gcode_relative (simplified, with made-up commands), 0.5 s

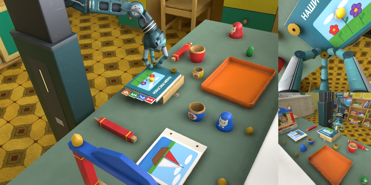R 217 -219 73, -1 1 -100, -28 96 1, 20, tips 0 -18 152, 15 9 151, -16 9 151. Base. Camera -545 -761 670, 60 50 -63, 60 -80 -7

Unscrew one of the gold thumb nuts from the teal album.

G91 G1 X-0.3 Y0.5 Z-0.5 A0.0 B-0.1 C-21.1 S26.4
M100 (thumb) 0.0 -14.3 5.1
M100 (index) 16.6 8.9 7.4
M100 (middle) -16.6 8.9 7.5
